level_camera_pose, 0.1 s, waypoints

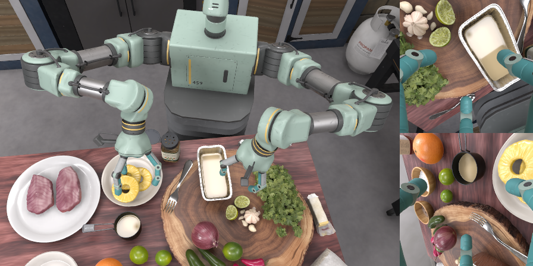R -167 860 356, -7 80 -59, 45 56 70, 105, tips 0 -61 146, 52 30 146, -53 30 146. L 132 841 373, -22 98 -2, -97 -22 -7, 83, tips 0 50 147, 43 -24 147, -43 -25 147. Camera 1019, 2 86 51, 100 -2 0
R458715339493580441545556570105t500500500i500500500m500500500 L533710343478598498403478493083t500500500i500500500m500500500

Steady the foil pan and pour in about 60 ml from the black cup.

R454722328491570429516571568106 L530714342476597498403476491084
